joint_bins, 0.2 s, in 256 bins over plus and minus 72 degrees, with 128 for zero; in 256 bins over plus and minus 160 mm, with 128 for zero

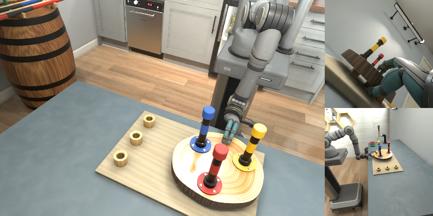R joints -15 68 -5 115 16 -98 5, 548 50 48, 87 -3 -50, 50 -1 87, 43, tips 13 11 104, 20 67 105, 5 67 105. Torso joints 574. Base. Camera 1072 46 577, -71 -29 -64, -43 90 6

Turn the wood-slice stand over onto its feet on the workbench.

128 128 128 128 128 128 128 114 128 127 128 128 126 128 128 126 128 128 128 128 128
